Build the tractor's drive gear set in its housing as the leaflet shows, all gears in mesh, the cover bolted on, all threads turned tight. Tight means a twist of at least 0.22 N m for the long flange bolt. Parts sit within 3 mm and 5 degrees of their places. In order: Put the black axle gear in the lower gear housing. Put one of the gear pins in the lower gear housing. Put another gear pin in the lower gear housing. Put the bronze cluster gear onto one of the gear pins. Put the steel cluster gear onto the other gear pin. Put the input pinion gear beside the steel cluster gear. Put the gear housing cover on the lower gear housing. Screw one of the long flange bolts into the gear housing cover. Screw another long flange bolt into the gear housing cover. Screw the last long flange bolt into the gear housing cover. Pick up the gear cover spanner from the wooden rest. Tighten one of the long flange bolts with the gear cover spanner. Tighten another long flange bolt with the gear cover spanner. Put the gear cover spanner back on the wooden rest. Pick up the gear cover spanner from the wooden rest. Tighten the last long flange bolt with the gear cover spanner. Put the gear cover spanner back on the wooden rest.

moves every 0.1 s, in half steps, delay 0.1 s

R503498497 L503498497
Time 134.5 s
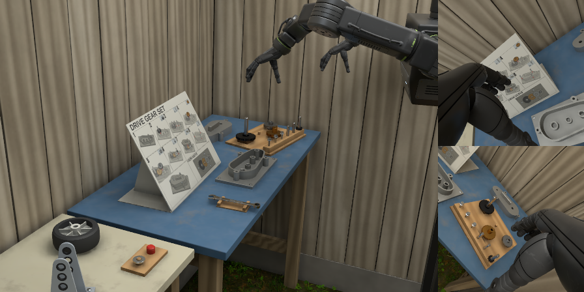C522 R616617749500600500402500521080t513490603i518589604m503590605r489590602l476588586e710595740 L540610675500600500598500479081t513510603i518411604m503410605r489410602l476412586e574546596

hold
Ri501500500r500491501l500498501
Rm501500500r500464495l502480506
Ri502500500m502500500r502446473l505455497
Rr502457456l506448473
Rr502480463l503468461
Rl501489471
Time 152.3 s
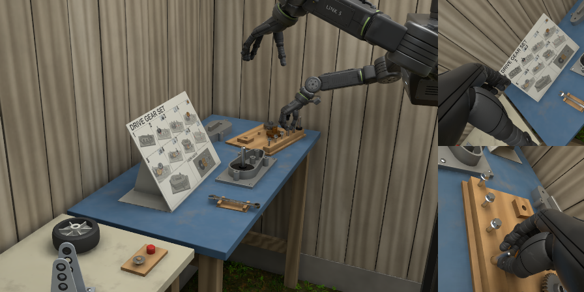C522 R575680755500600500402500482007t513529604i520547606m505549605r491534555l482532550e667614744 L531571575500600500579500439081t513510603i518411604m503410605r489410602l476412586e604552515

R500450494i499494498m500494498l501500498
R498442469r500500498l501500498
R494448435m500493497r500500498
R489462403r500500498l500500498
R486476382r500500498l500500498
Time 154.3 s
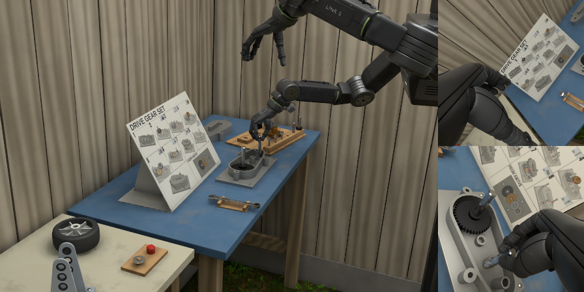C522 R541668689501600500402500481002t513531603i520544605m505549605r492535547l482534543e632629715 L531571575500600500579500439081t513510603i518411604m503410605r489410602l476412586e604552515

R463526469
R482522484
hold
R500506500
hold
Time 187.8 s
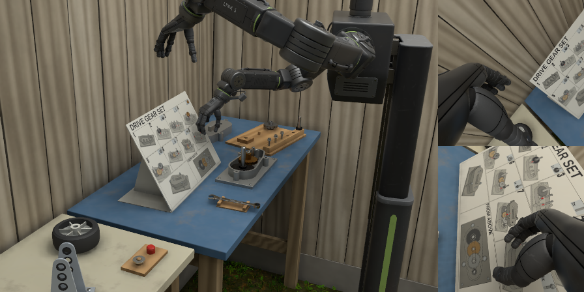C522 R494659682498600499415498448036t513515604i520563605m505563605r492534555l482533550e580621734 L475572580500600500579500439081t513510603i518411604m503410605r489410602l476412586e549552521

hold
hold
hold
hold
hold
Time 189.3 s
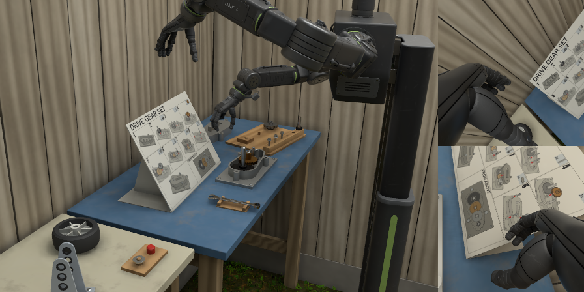C522 R509664705498600499408497460045t513510604i520568605m505568605r492534555l482533550e599616746 L476571580500600500579500439081t513510603i518411604m503410605r489410602l476412586e549552521

R574524617500520497500
R574524617501520499500
R574522617501520499500
R572522616500520500500
R572522616500520500500
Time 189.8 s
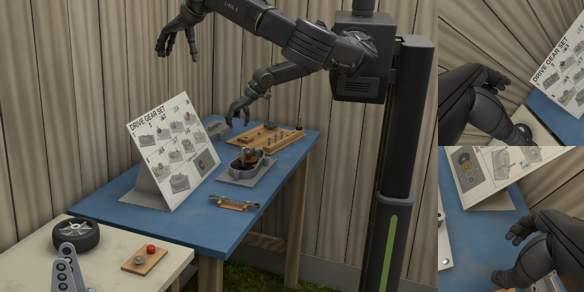C522 R522668726499600500404499472045t513510604i520568605m505568605r492534555l482533550e615604755 L476571581500600500579500439081t513510603i518411604m503410605r489410602l476412586e549552521

R572522616500520500500
R574522617501522499500
R574522617501522499500
R574522617501520499500
R574522617500520497500
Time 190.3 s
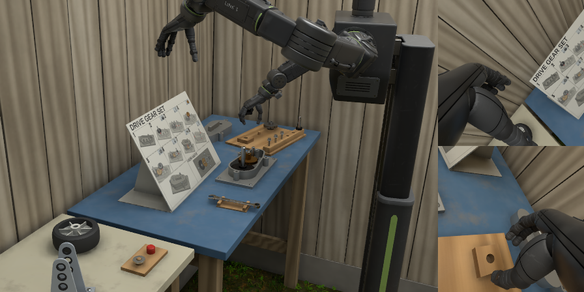C522 R536673749499600500401499486045t513510604i520568605m505568605r492534555l482533550e622588760 L476571581500600500579500439081t513510603i518411604m503410605r489410602l476412586e549551521

R572522619501520499500
R572522619501522499500
R571522617503522500500
R568520609501518499500
R563518597500514500500
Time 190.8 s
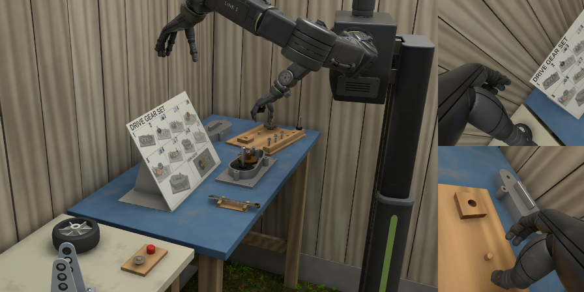C522 R550678772500600499400500499045t513510604i520568605m505568605r492534555l482533550e625582761 L476571581500600500579500439081t513510603i518411604m503410605r489410602l476412586e549551521

R551512578501510501500
R540510558
R527506535
hold
hold
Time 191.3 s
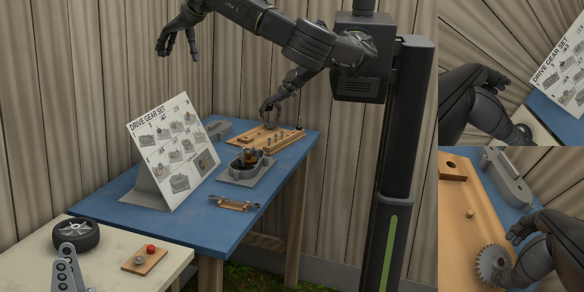C522 R561681789500600500400500508045t513510604i520568605m505568605r492534555l482533550e629588759 L476571581500600500579500439081t513510603i518411604m503410605r489410602l476412586e549551521

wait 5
R500498497
hold
hold
hold
R501506499t500504500i500497500m500497500
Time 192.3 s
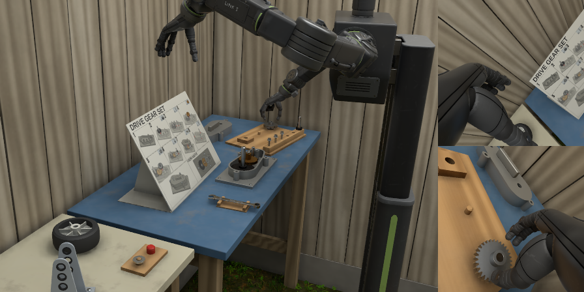C522 R561682790500600500400500508045t513510604i520568605m505568605r492534555l482533550e629588759 L476571581500600500579500439081t513510603i518411604m503410605r489410602l476412586e549551521

R501512499t500509500i500491500m500492500
R501520499t500512500i500488500m500488500
R500522497t500511500i500489500m500488500
R500520497t500510500i500490500m500490500
R503516497t500503500i500496500m500495500
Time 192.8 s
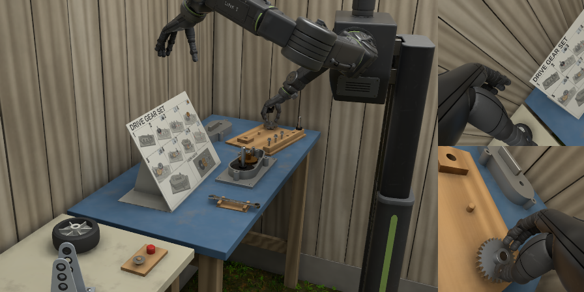C522 R561684790500600500400500508023t513521604i520557605m505557605r492534555l482533550e629592758 L476571581500600500579500439081t513510603i518411604m503410605r489410602l476412586e549551521

Rt500499500i500498500
R501504499t501507498i499499499m500497498l500500499
R501502499t501515495i499495498m500494497r500500498l500500498
Rt502520493i499492497m500491496
Rr500500497l501500498
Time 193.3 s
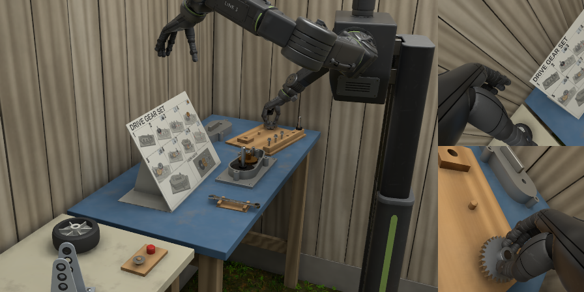C522 R561686790500600500400500508016t513524604i520553605m505553605r492534555l482533549e629594757 L476571581500600500579500439081t513510603i518411604m503410605r489410602l476412586e549551521

Ri499491497m500490496l501500498
Rr500500498
Ri498492498r500500498l500500498
R501494499499498499500t501519494r500500498l500500498 L501500499
R503472500
R502450493500494500500r500500498l500500498
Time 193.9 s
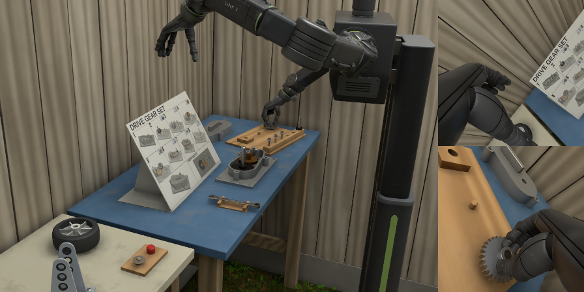C522 R561686790500600500400500507014t513525604i520552605m505553605r492534550l482533545e629594757 L476571581500600500579500439081t513510603i518411604m503410605r489410602l476412586e549551521

R493442463500482500500
R483446426500470500500e502438514
R474458396500462500500i499491497r499501499l500501499e501450510
R472466379500458500500e497462508
R471472372499456501500e488470508
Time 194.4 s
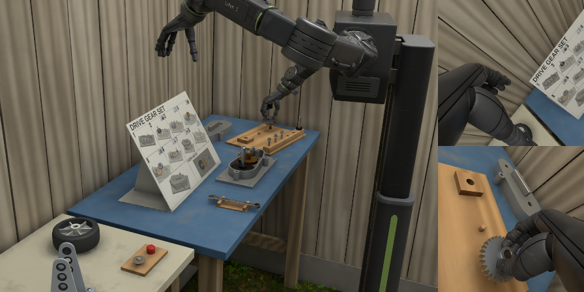C522 R558677780500600500400500492014t513525604i520552605m505553605r492534548l482534543e630583760 L476571581500600500579500439081t513510603i518411604m503410605r489410602l476412586e549551521

R469474370499456501500e488480505
R469474370499456501500r500501499l500501499e487490504
R469474370499456501500
R469474370499456501500
R468474371499454501500
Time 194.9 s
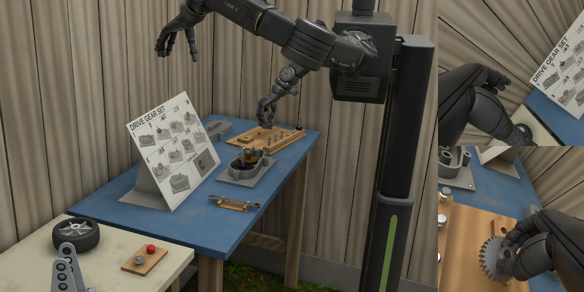C522 R552673754500600500407500463014t513525604i520552605m505553605r491535547l482535542e627579761 L476571581500600500579500439081t513510603i518411604m503410605r489410602l476412586e549551521

R469474373500454500500
R468476371500456500500
R468476371501456501500
R465476371500456503500
R466474373500456503500
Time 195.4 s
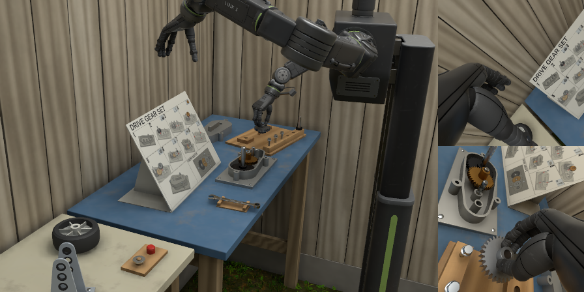C522 R546669729500600500423500437014t513525604i520552605m505553605r491535547l482535542e626589760 L476571581500600500579500439081t513510603i518411604m503410605r489410602l476412586e549551521

R468474371499456501500
R468474371499456501500
R469476373499456501500
R472482384500462500500
R475492397500468500500
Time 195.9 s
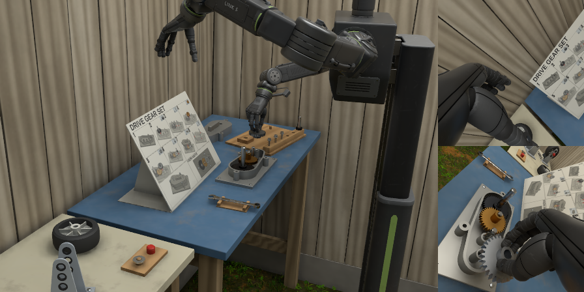C522 R539665704500600500445499417014t513525604i520552605m505553605r491535547l482535542e619607754 L476571581500600500579500439081t513510603i518411604m503410605r489410602l476412586e549551521

R482508422
R489518447499488501500
R495518472
R499510487
hold
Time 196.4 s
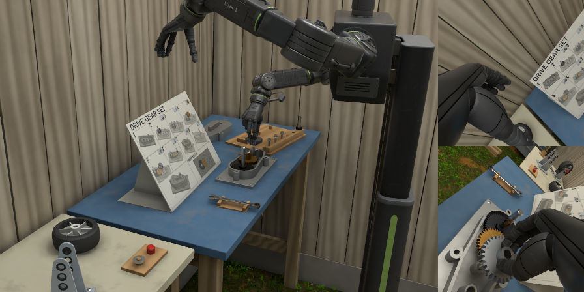C522 R536667691500600499455499411014t513525604i520552605m505553605r491535547l482535542e610617747 L476572580500600500579500439081t513510603i518411604m503410605r489410602l476412586e549551521

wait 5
R504498502
hold
hold
R501498501
hold
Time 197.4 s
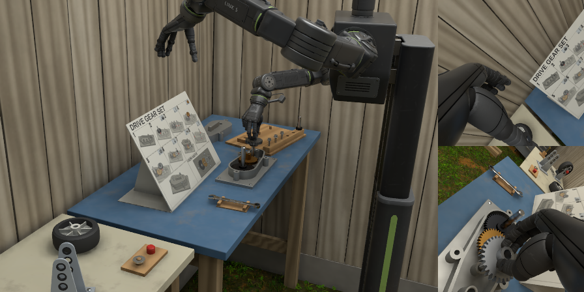C522 R536667691500600499455499411014t513525604i520552605m505553605r491535547l482535542e610617747 L476571581500600500579500439081t513510603i518411604m503410605r489410602l476412586e549551521

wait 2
R501498501
R500500503
hold
R501502501t500518493r500501500
R503504500
R503506500
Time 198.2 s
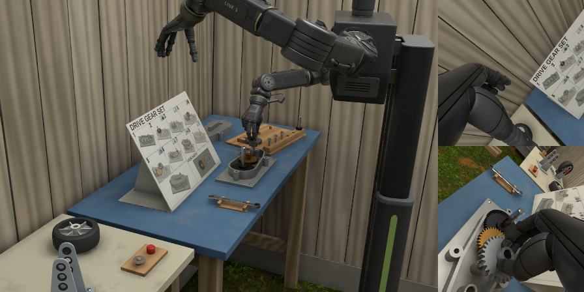C522 R535668692500600499455499411014t513525604i520552605m505553605r492535547l482535542e610617746 L476571581500600500579500439081t513510603i518411604m503410605r489410602l476412586e549551521

R503506500
R501508499
R501516499
R503526500
R503532500
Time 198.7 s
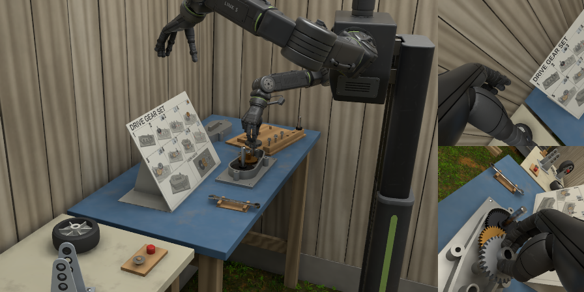C522 R535670692500600499455499411014t512525604i520552605m505553605r492536547l482535542e610618746 L476571581500600500579500439081t513510603i518411604m503410605r489410602l476412586e549551521

R503534500
R503526500500496500500
R503518500500488500500
R503508500500476500500
R500504500500466500500
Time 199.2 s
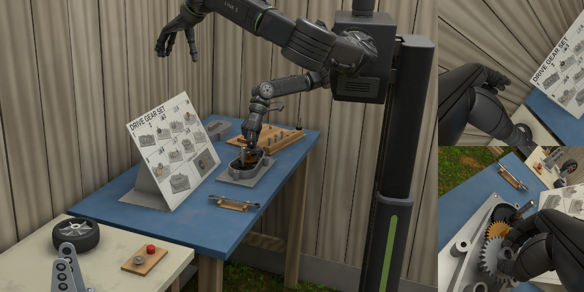C522 R535676692500600499457499410014t512525604i520552605m505553605r492536547l482535542e610620744 L476571581500600500579500439081t513510603i518411604m503410605r489410602l476412586e549551521

R500500500500458500500
R500500500500454500500
R503500500500454500500
R503500500500454500500
R503502500500460500500
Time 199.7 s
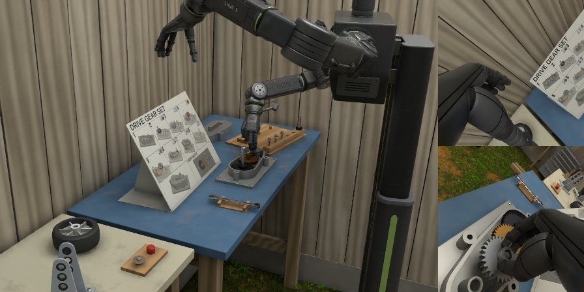C522 R535677692500600499483499402014t512525604i520552605m505553605r492536547l482535542e604621743 L476572581500600500579500439081t513510603i518411604m503410605r489410602l476412586e549551521

R501504501500468500500e469498496
R501506499
R501508499t502518494e481492504
R503506500
hold
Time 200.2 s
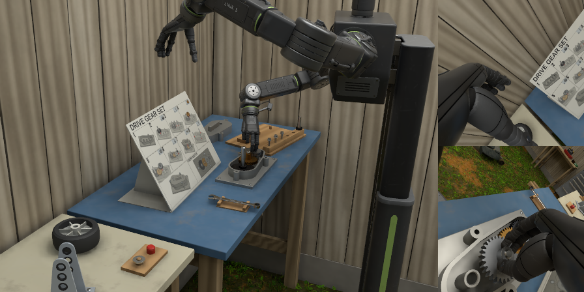C522 R535678692500600499502499400014t512525604i520552605m505553605r492536547l482535542e599620742 L476572581500600500579500439081t513510603i518411604m503410605r489410602l476412586e549552521

hold
hold
hold
Rt501509498i499496499m500495498
Rt500501500i500499500m500499500
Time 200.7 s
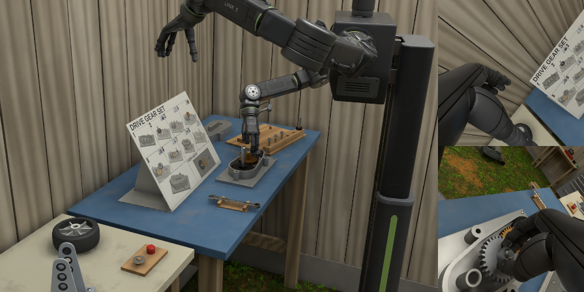C522 R535679692500600499503499400014t513525604i520552605m505553605r492536547l482535542e598620743 L476571580500600500579500439081t513510603i518411604m503410605r489410602l476412586e549552521

R503496500t500499500i500501500m500501500
Rt500499500i500502500m500502500
R503494500t500499500i500502500m500502500
R501494501t500498500i500503500m500503500
R501490501t500492500i500509500m500508500r500498502l500499503
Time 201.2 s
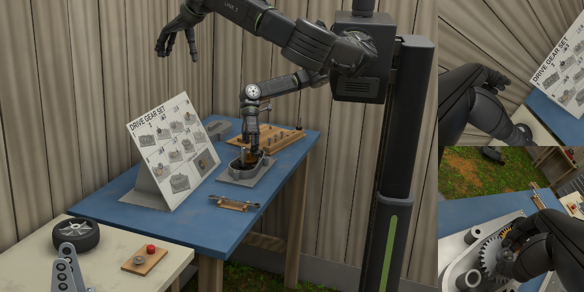C522 R535679692500600499503499400019t513522605i520554605m505555605r492536547l482535542e598620743 L476571580500600500579500439081t513510603i518411604m503410605r489410602l476412586e549552521

R501486501m500508500r500497503
R503480500t500495500r500499505l501498505
R503478500r500500503l500499502
Ri500501500r500500502l500500501
Rr500500502l500500501
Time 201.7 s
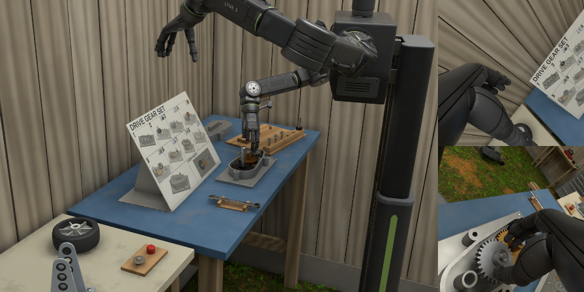C522 R535676692500600499503499400035t512515605i520563605m505564606r492534552l482533547e598619744 L476571580500600500579500439081t513510603i518411604m503410605r489410602l476412586e549552521

hold
Rr500500502
Rr500500502l500500501
Rl500500501
R504494502t500498500i500503500m500502500l500500501
R510478510500510500500t500497500r500500501l501500501
R518462525500522500500m500502500
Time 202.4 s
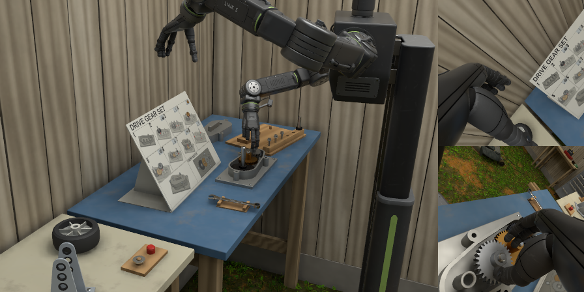C522 R535675692500600499503499400037t512514605i520565605m505565606r492534555l482533549e598618744 L476571580500600500579500439081t513510603i518411604m503410605r489410602l476412586e549552521

R532460546500534500500
R546470567500542500500l500500501
R555482580500546500500
R559492587500548500500
R561496588500548500500
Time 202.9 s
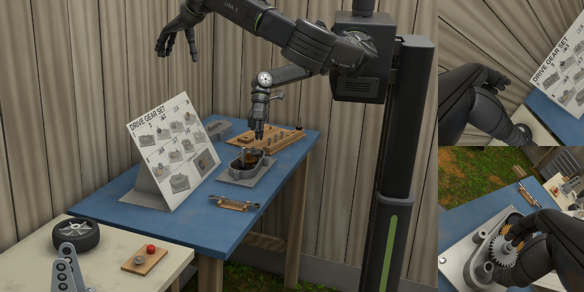C522 R543669703500600499478499403041t512512605i520566605m506566606r492534556l482533550e610609752 L476571581500600500579500439081t513510603i518411604m503410605r489410602l476412586e549552521

R561498588500548500500
R561500588500548500500
R561500588500548500500
R561500588500548500500
R559498587500548500500
